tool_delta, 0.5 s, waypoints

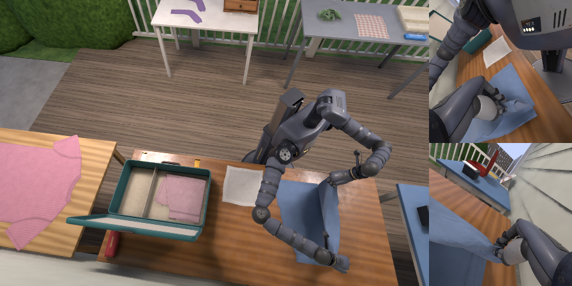R 632 1260 -18, 24 97 -4, 94 -24 -26, 0, tips 17 35 124, 21 50 125, 6 49 127, -12 47 122, -27 49 110. L 671 1175 381, 15 99 -2, 99 -15 -2, 0, tips 14 -37 125, 22 -51 126, 3 -51 125, -12 -47 122, -27 -49 110. Base. Camera 1392, 0 88 47, 100 0 0

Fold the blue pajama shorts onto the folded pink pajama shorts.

R495560513500501494501t503537481i497479489m499487493l500500500 L482537506500501494500t506462480i497521490m502510495r500499500l500500500 B466501464
